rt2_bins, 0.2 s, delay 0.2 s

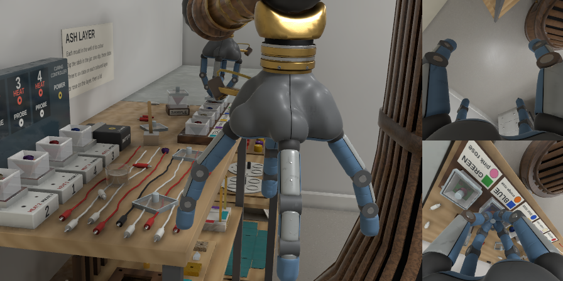R 421 -460 85, 11 8 -99, 15 98 10, 9, tips 0 -14 179, 15 0 179, 0 14 179, -14 0 179. L 335 653 140, 0 0 -100, 0 -100 0, 195, tips 0 110 179, 110 0 179, 0 -110 179, -110 0 179. Camera 408 1224 399, 2 -96 -27, -100 -2 3

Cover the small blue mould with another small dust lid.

0 130 129 126 120 138 128 255 128 128 128 128 128 128 128 128 128 128 128 128 128 128 128 128 128 128 0 128 128 128 128 128 128 128 128 128 128 128 128
